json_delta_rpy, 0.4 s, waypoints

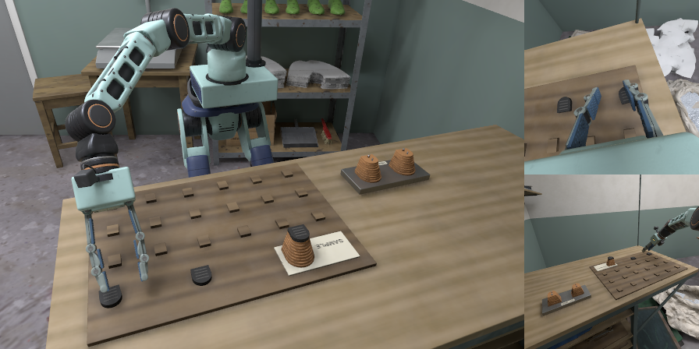R 779 -391 882, 67 4 -74, 7 -100 0, 53. Base. Camera 1287 -323 1407, -78 29 -56, 33 94 2

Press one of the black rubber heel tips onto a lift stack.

{"arm": {"position": {"x": 0.0, "y": -10.3, "z": 0.0}, "rotation": {"roll": 0.1, "pitch": -0.7, "yaw": 0.1}}}
